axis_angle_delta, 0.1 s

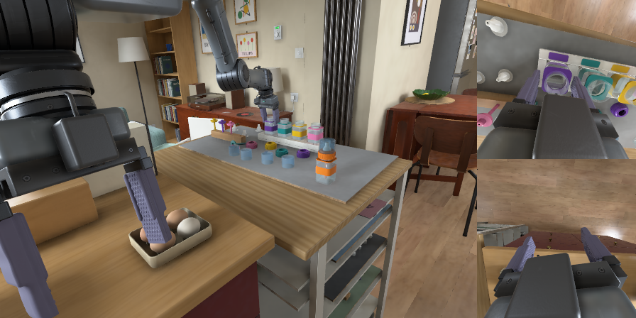R 385 -342 279, 33 -9 -94, -2 -100 9, 94. L -5 755 105, 5 19 -98, 97 -23 0, 63. Base. Camera 588 -433 436, -52 77 -37, 84 53 -7

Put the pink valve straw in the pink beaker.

left position: 0.0 -0.4 3.7; rotation: -0.89 -0.44 0.07 0.1
base: 0.0 0.0 0.0
